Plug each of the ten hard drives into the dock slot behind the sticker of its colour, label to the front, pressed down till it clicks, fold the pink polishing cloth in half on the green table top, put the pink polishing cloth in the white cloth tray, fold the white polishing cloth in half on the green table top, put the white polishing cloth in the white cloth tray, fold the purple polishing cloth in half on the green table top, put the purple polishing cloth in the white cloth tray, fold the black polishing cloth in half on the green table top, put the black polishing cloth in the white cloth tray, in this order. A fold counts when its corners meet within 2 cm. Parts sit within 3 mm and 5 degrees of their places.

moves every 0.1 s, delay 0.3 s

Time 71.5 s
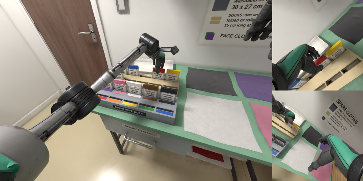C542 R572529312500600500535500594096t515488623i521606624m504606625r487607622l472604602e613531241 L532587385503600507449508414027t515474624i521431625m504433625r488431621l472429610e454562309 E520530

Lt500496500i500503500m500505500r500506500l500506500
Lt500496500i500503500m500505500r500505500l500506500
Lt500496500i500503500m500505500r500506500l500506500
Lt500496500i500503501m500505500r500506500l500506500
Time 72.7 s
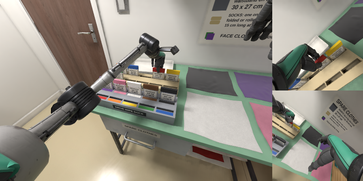C542 R572529312500600500535500594096t515488623i521606624m504606625r487607622l472604602e613531241 L532586385503600507449508414008t515467625i521443625m504445625r488448622l472447609e454562309 E520530

Lt503470486r501505498
Li499517492m501509495
hold
Li500517493
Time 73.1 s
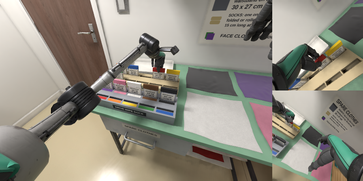C542 R572529312500600500535500594096t515488623i521606624m504606625r487607622l472604602e613531241 L532587385503600507449508414003t516463624i521443625m503446625r488448622l472447609e454563309 E520530

L500499500
L500495500
L500489499
L500479499
L500470500
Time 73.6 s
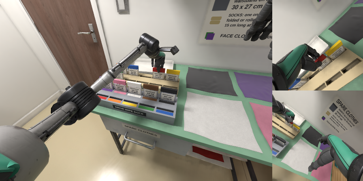C542 R572529312500600500535500594096t515488623i521606624m504606625r487607622l472604602e613531241 L532586385503600507449508414003t517463624i523443625m504446625r488449622l472447609e454562309 E520530

L500460500
L500453499
L500449499
L497449498
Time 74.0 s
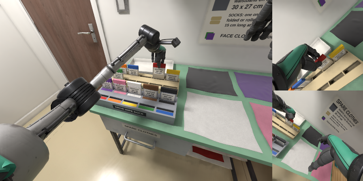C542 R572529312500600500535500594096t515488623i521606624m504606625r487607622l472604602e613531241 L532573385503600507449508414003t517463624i523443625m504446625r488449621l472447609e456557310 E520530

L485457492t501470486m500508496
L471469486e475495503
L459484481
L453495479499500500500
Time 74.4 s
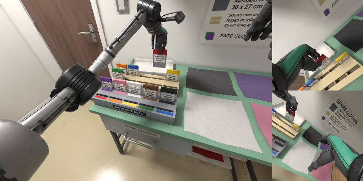C542 R572529312500600500535500594096t515488623i521606624m504606625r487607622l472604602e612531241 L529555384503600507449508414003t517463624i523443625m504446625r488449621l472447609e457548312 E520530

L451500478
L451501478
L451501477
L451501477
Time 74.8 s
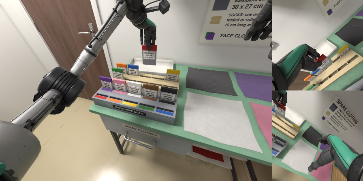C542 R572529312500600500535500594096t515488623i521606624m504606625r487607622l472604602e613531241 L512551376503600508449508414003t517463624i523443625m504446625r488449621l472447609e440553311 E520530

L451500477t500471486r501505498
L451500477
L451501477
L452501478
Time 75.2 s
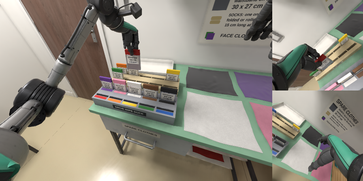C542 R572529312500600500535500594096t515488623i521606624m504606625r487607622l472604602e613531241 L489551366504600508449509414003t517463624i523443625m504446625r488449621l472447609e423558306 E520530

L452501478
L451501478499500500500e455493465
L452504478e454490459
L457510479e464498460
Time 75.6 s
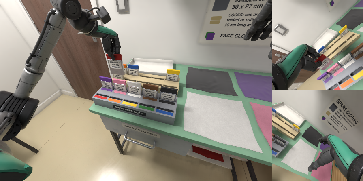C542 R572529312500600500535500594096t515488623i521606624m504606625r487607622l472604602e613531241 L472551359503600508449508414003t517463624i523443625m504446625r488449622l472447609e405559296 E520530

L472525486e480513468
L488538494t499471487i497518492r501505497e493524477
L498541499
L500535499
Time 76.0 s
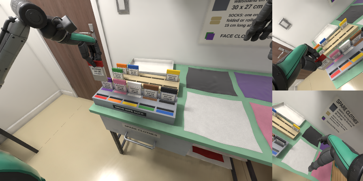C542 R572529312500600500535500594096t515488623i521606624m504606625r487607622l472604602e613531241 L455556351504600508450509414003t517463624i523443625m504446625r488449622l472447609e391559281 E520530

L500523499
L500515499m501508496r500503498
L500507500
hold
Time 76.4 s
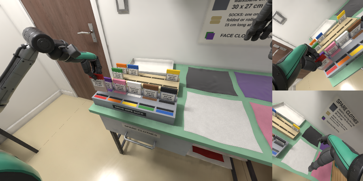C542 R572529312500600500535500594096t515488623i521606624m504606625r487607622l472604602e613531241 L454570351504600507450508414003t516463624i522443625m504446625r488450621l472447609e390568275 E520530

hold
hold
L499501499499502500500
L498503499498503500500
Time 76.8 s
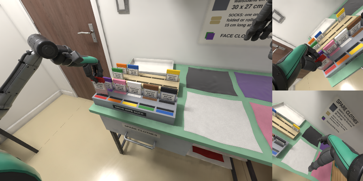C542 R572529312500600500535500594096t515488623i521606624m504606625r487607622l472604602e613531241 L454572351504600507450508414003t516463624i522443625m504446625r488449621l472447609e390569274 E520530

L498504500498503500500
L498503500499502500500
L499504500499502500500
L500506500
L500507500
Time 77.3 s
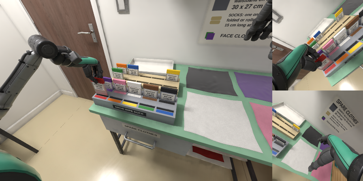C542 R572529312500600500535500594096t515488623i521606624m504606625r487607622l472604602e613531241 L453574351504600505447506416003t516463624i522443625m504446625r488449621l472447609e390569274 E520530

L500506499
L500503499
hold
hold
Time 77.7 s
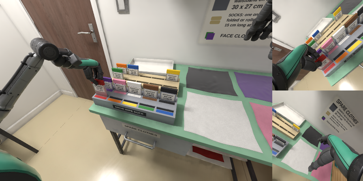C542 R572529312500600500535500594096t515488623i521606624m504606625r487607622l472604602e613531241 L453576351504600504446505416003t516463624i522443625m504446625r488449621l472447609e391571273 E520530

L500501500
L500503500
L500505500
L500507500
L500508500
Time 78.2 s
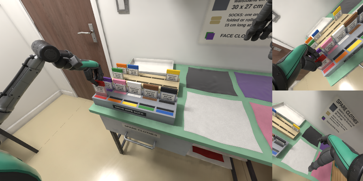C542 R572529312500600500535500594096t515488623i521606624m504606625r487607622l472604602e613531241 L453577351504600504446505416003t516463624i522443625m504446625r488449621l472447609e391571272 E520530

L500508499
L500508499
L500508500
L500506500t498471486
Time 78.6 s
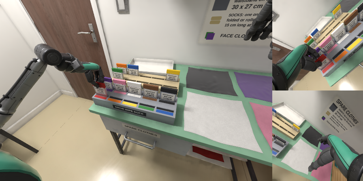C542 R572529312500600500535500594096t515488623i521606624m504606625r487607622l472604602e613531241 L453581351504600504446505416003t516463624i522443625m504446625r488449621l472447609e391573271 E520530

L500506500
hold
hold
L500503499
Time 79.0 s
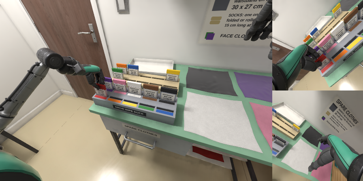C542 R572529312500600500535500594096t515488623i521606624m504606625r487607622l472604602e613531241 L453583351504600505446506416003t516463624i522443625m504446625r488449621l472447609e391574271 E520530

L500501499
L500499500
L500497499
L500496499
hold
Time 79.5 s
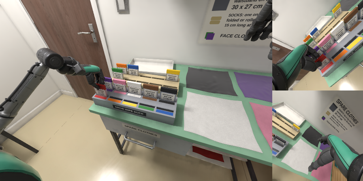C542 R572529312500600500535500594096t515488623i521606624m504606625r487607622l472604602e613531241 L453582351504600504446506416003t516463624i522444625m504446625r488449620l472447609e391574270 E520530

hold
hold
L501498499
L501499499t499477491i498514494m500506497r500502499
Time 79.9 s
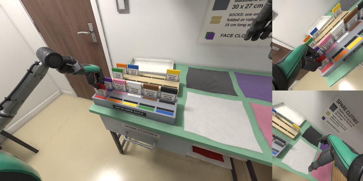C542 R572529312500600500535500594096t515488623i521606624m504606625r487607622l472604602e613531241 L453582351504600504446505416003t516463624i522444625m504446625r488449621l472447609e391573270 E520530

Lt499492497i499505498m500502499r500501500
Lt500501500i501499500m500499500r500499500l500499500
L500499500t500501500i501499500m500499500r500499500l500498500
Lt500501500i501498500m500498500r500498500l500497500
Lt500501500i500498500m500498500r500497500l500497500
Lt500504500i500495500m500493500r500492500l500494500
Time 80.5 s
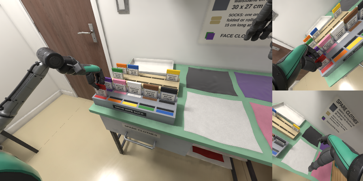C542 R572529312500600500535500594096t515488623i521606624m504606625r487607622l472604602e613531241 L453582351504600504446505416008t516466625i522442625m504445625r488448621l472446609e391573271 E520530

Lt500510500i500490500m500488500r500487500l500487500
Lm500488500l500488501
Li499494500r500490501l500490500
Ll500494500
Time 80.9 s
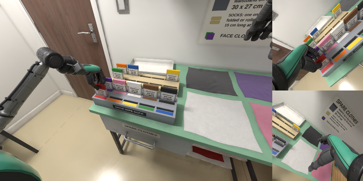C542 R572529312500600500535500594096t515488623i521606624m504606625r487607622l472604602e613531241 L453582351504600504446505416019t515470625i522436625m504437625r488439621l472438609e391573271 E520530

Ll500497500
hold
hold
hold
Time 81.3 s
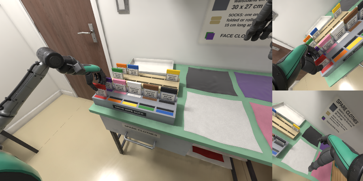C542 R572529312500600500535500594096t515488623i521606624m504606625r487607622l472604602e613531241 L453582351504600504446505416032t515477625i521430625m504430625r487430622l472428609e391573271 E520530

L500495499
L500489500
L500479501
L502473505500499500500
L507475519
L513483535501499500500
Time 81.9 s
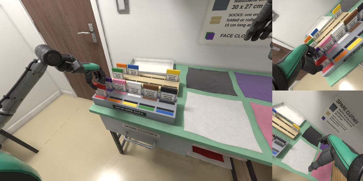C542 R572529312500600500535500594096t515488623i521606624m504606625r487607622l472604602e613531241 L453576351504600504446505416032t515477625i521430625m504430625r487430622l472428609e391571273 E520530

L516491545
L518497548501499500500
L520499549
L520499549502499500500
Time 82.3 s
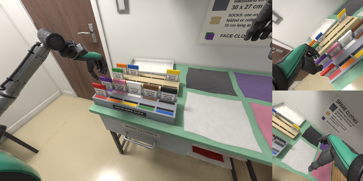C542 R572529312500600500535500594096t515488623i521606624m504606625r487607622l472604602e613531241 L458570363503600504447505416032t515477625i521430625m504430625r487430622l472428609e395564285 E520530

L520500549
L519500548502499500500
L520500549
L519502548502499500500
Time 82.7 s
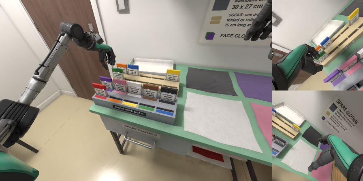C542 R572529312500600500535500594096t515488623i521606624m504606625r487607622l472604602e613531241 L466570383503600504447505415032t515477625i521430625m504430625r487430622l472428609e412564299 E520530

L517513542
L513525532502499500500
L508532519
L503533507502499500500
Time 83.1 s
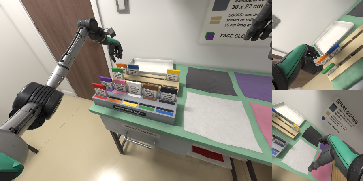C542 R572529312500600500535500594096t515488623i521606624m504606625r487607622l472604602e612531241 L473572402503600505448506415032t515477625i521430625m504430625r487430622l472428609e429557308 E520530

L501527501
L500518500
L501507500
hold
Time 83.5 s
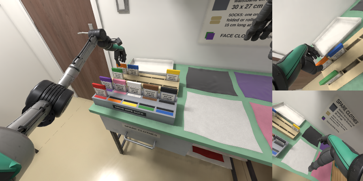C542 R572529312500600500535500594096t515488623i521606624m504606625r487607622l472604602e613531241 L476585407503600507449507414032t515477625i521430625m504430625r487430622l472428609e433560308 E520530

hold
Lt500496500i500503500m500502500r500503500l500503500
Lt500494500i500505500m500505500r500505500l500505500
Lt500494500i500505500r500505500l500505500
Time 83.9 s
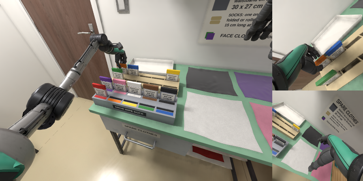C542 R572529312500600500535500594096t515488623i521606624m504606625r487607622l472604602e613531241 L476586407503600507449508414031t515476625i521430625m504430625r487430622l472428609e432561308 E520530

Lt499495500i500505500m500505500r500505500l500505500
Lt499496500i500505500m500505500r500505500l500505500
Lt500495500i500505500m500505500r500505500l500506500
Lt500495500i500505500m500505500r500505500l500506500
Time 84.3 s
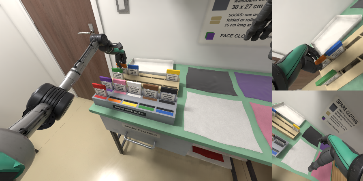C542 R572529312500600500535500594096t515488623i521606624m504606625r487607622l472604602e613531241 L476586407503600507449508414018t515469625i521437625m504436625r488436622l472434609e432561308 E520530

Lt500495500i500505500m500505500r500505500l500506500
Lt500495500i500506500m500505500r500506500l500506500
Lt500500499i500501500m500505500r500506500l500506500
Lt500500499i500500499m500505500r500505500
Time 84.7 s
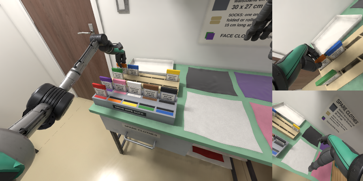C542 R572529312500600500535500594096t515488623i521606624m504606625r487607622l472604602e613531241 L476586407503600507449508414009t515465625i521441626m504442625r487442622l472441609e432561308 E520530

Lt500492498i500506498m500501499r500505500l501503500
Lt502478493i499512496m500502498
Lt503469487i499516494m501505497r501504498
Lt504467484i499518492m501507496r501506497
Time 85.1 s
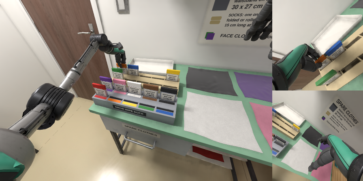C542 R572529312500600500535500594096t515488623i521606624m504606625r487607622l472604602e613531241 L476586407503600507449508414007t515466625i521443625m504446626r487448622l472447609e432561308 E520530

L500500500t503468485i499519492
hold
hold
L500495500
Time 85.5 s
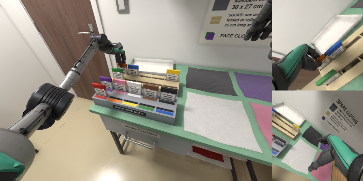C542 R572529312500600500535500594096t515488623i521606624m504606625r487607622l472604602e613531241 L476586407503600507449507414003t516463624i521443626m505445625r487449622l473448609e432561308 E520530

L500489500
L500479500
L500470499
L500460499
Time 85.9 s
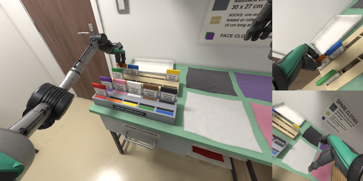C542 R572529312500600500535500594096t515488623i521606624m504606625r487607622l472604602e613531241 L476585407503600507449507414003t516463624i519443626m505445625r487449622l473448609e433561308 E520530

L500453499
L499448499t502469486i501521491
L499449496
L499458482
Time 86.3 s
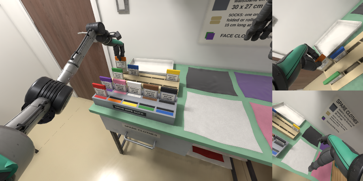C542 R572529312500600500535500594096t515488623i521606624m504606625r487607622l472604602e613531241 L476567407503600507449508414003t516462624i519443626m505446625r487450622l473448609e434554310 E520530

L499470467
L498484455t500470486i504522491r500501499
L498495449e467521486
L499500446
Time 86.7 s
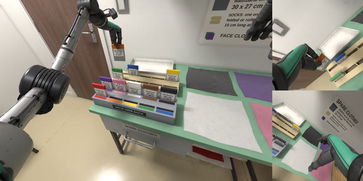C542 R572529312500600500535500594096t515488623i521606624m504606625r487607622l472604602e612531241 L475553400503600507449508414003t516462624i516443626m504446624r488452621l473448609e432549311 E520530

L499501446
L499501446t499470486i503523490m500506498r501502499
L499501446
L499501446
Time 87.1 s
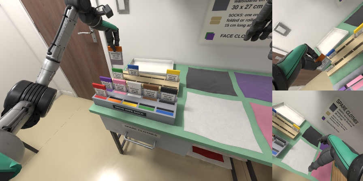C542 R572529312500600500535500594096t515488623i521606624m504606625r487607622l472604602e613531241 L474551379503600508449509414003t516462624i516442626m504446624r487451621l473448609e419558305 E520530

L498502446i500521491
L498505447
L498510451
L499525468i504523490
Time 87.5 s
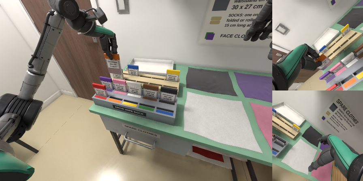C542 R572529312500600500535500594096t515488623i521606624m504606625r487607622l472604602e613531241 L473551357503600508450509414003t516462625i519443626m504445625r487449622l473448609e409562297 E520530

L500539485
L501542496
L500534499
L500523500t499470486i501522490
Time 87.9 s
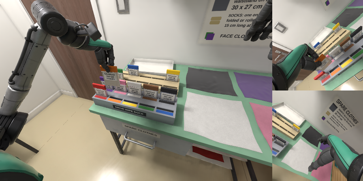C542 R572529312500600500535500594096t515488623i521606624m504606625r487607622l472604602e613531241 L473561344503600508450508414003t515462625i518443626m504446625r488450621l473448609e400567288 E520530

L500515499
L501507499i500521491
Li498517493
Li499518492r501506497
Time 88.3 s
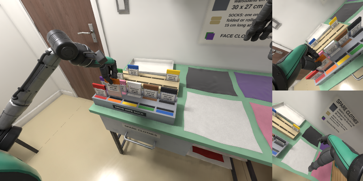C542 R572529312500600500535500594096t515488623i521606624m504606625r487607622l472604602e613531241 L473572343503600507449507414003t515463625i522444626m504445625r487447622l473448609e398571283 E520530

Li500520491
L499500500i497517493
L499501500499500500500
L498502500498500500500i498518492
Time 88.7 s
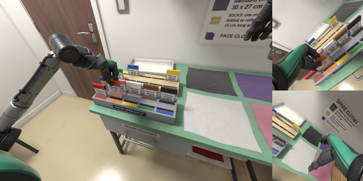C542 R572529312500600500535500594096t515488623i521606624m504606625r487607622l472604602e613531241 L473572343503600507449508414004t515463625i522444626m504445625r487448622l473448609e397571282 E520530

L498502500497499500500
L498503500i499520491r501505498
L499504500
L500506499499500500500i501521491
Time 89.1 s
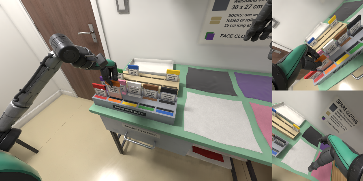C542 R572529312500600500535500594096t515488623i521606624m504606625r487607622l472604602e613531241 L472573344503600504450505413003t515463625i519443626m504445625r487448622l473448609e397571282 E520530

L500506499i501522490
L500506500
L500505500i499520491
L500502500t498469485i496516493m500506497
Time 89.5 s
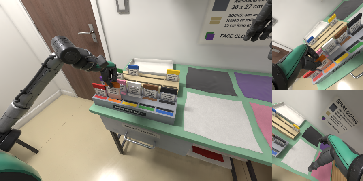C542 R572529312500600500535500594096t515488623i521606624m504606625r487607622l472604602e613531241 L472576343503600503450504413004t515463625i522444626m504445625r487448622l473448609e397572282 E520530

Li494514494m500505497
hold
Li498519491
L500500500
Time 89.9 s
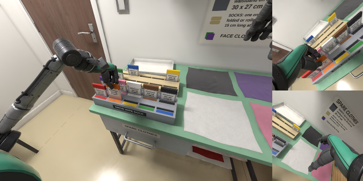C542 R572529312500600500535500594096t515488623i521606624m504606625r487607622l472604602e613531241 L472577343503600503450504413004t515463625i522443626m503445625r487448622l473448609e397572281 E520530

L499502500t499471486i499521490
L499505500
L500507500t500470486i498519492r501506497
L501509500i493514494m501504498
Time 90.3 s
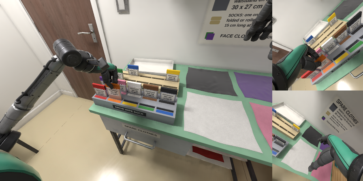C542 R572529312500600500535500594096t515488623i521606624m504606625r487607622l472604602e613531241 L472577343503600503450504413004t514463624i522444626m503445625r487447622l473448609e397572281 E520530

L500510500
L500509500t500469486i497519492m501505498
L499508499
L500506500i499521491
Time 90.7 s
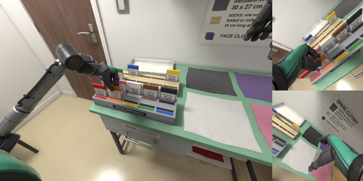C542 R572529312500600500535500594096t515488623i521606624m504606625r487607622l472604602e613531241 L472581344503600503450504413004t513463624i521443626m504445625r487448622l473448609e396573279 E520530

L499506500
hold
Lt500470486i496518492r501505498
hold
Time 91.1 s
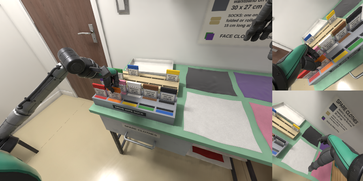C542 R572529312500600500535500594096t515488623i521606624m504606625r487607622l472604602e613531241 L472582344503600504451505413004t515463625i524444626m504445625r487448622l473448609e396574278 E520530

hold
L500503500t500470486i497520491
L500501500
L500499500
L500497500
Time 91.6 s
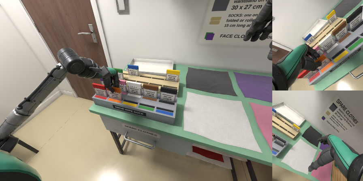C542 R572529312500600500535500594096t515488623i521606624m504606625r487607622l472604602e613531241 L472582344503600504451505413004t515463624i522443626m504445625r488448622l473448609e396574278 E520530

hold
L500497500
hold
hold
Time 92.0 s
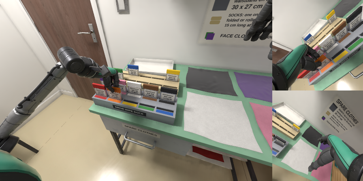C542 R572529312500600500535500594096t515488623i521606624m504606625r487607622l472604602e613531241 L472582343503600503450504413004t515463624i521443626m504445625r488448622l473448609e396574278 E520530

L500498500
L500499500t501477491i499516493m500505498r501504498
Lt500492497i500505498m500502499r500501499
Lt500501500i499499500m500499500r500499500
Li499499500m500498500r500499500l500498500
Lt500501500i499498500m500498500r500498500l500497500
Lt500501500i500498500m500497500r500497500l500496500
Lt500504500i500495500m500494500r500493500l500494500
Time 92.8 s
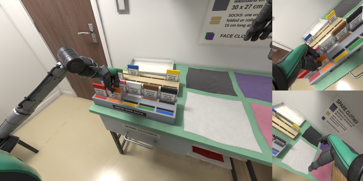C542 R572529312500600500535500594096t515488623i521606624m504606625r487607622l472604602e613531241 L472582344503600503450504413008t515466625i522442626m504444625r488447622l473447609e396574278 E520530

Lt500509499i500491499m500490500r500488500l499487500
Lt500510499i500490499m500490500l500486500
Lt500507500m500493500r500491500l500490500
Lt500503500i500497500l500494500
